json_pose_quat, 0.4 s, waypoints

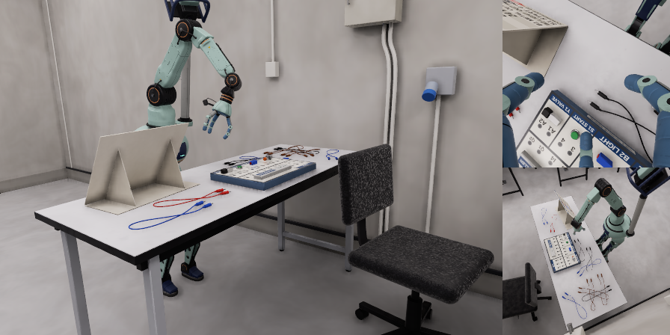R 386 -32 950, -18 -41 -89, -8 91 -40, 104, tips 0 -63 147, 51 29 147, -51 29 147. Base. Camera 1603 -1239 1174, -62 75 -23, 78 63 -3
{"arm": {"position": [0.386, -0.032, 0.950], "rotation": [0.098, 0.019, -0.973, 0.208], "gripper": 0.104, "thumb": [0.000, -0.063, 0.147], "index": [0.051, 0.029, 0.147], "middle": [-0.051, 0.029, 0.147]}, "base": [0.000, 0.000, 0.000]}

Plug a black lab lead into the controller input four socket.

{"arm": {"position": [0.392, 0.026, 0.861], "rotation": [0.025, 0.018, -0.929, 0.369], "gripper": 0.073, "thumb": [0.000, -0.050, 0.147], "index": [0.034, 0.020, 0.147], "middle": [-0.035, 0.020, 0.147]}}
